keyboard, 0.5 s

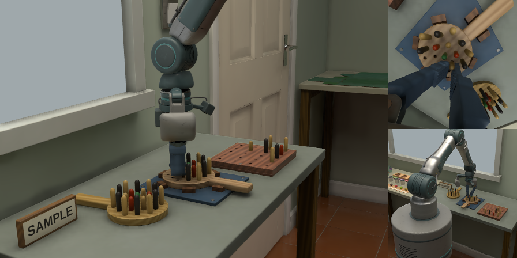R -41 336 972, 0 100 -2, 6 -2 -100, 8. Base. Camera 1200, 0 25 97, 100 2 0

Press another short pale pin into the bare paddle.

> f12 s1 x8
